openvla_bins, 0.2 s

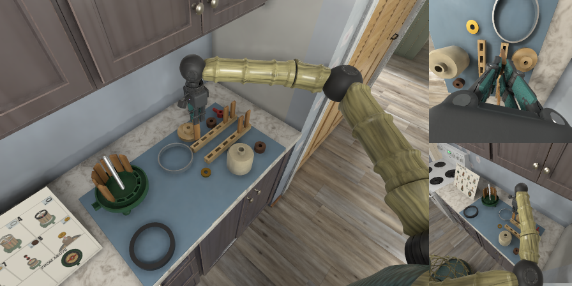R -68 -101 981, 1 62 78, -59 -63 51, 9. Base. Camera 923, 0 -63 -78

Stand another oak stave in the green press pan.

105 150 110 128 135 136 0 128 128 128
